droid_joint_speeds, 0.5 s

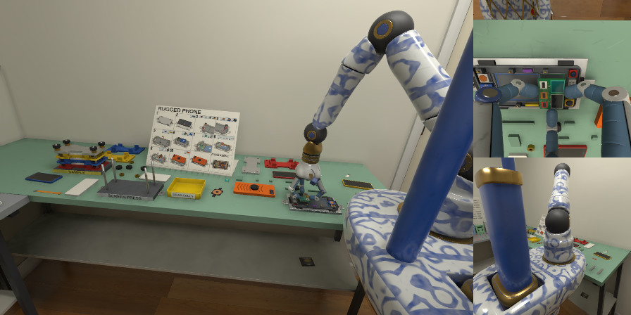R joints -35 37 9 125 -17 19 -2, 334 248 31, 1 0 -100, 51 86 0, 40, tips 0 -31 133, 24 14 133, -23 13 133. Torso joints 589. Base. Camera -434 471 504, 92 4 -40, 7 -100 5

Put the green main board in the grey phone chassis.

[-0.03, 0.04, -0.02, -0.01, -0.01, -0.03, 0.02, 0.82, 0.000, 0.000, 0.000, 0.000, 0.000, 0.000, 0.000, 0.000, 0.000, 0.000, 0.000, 0.000, 0.000]
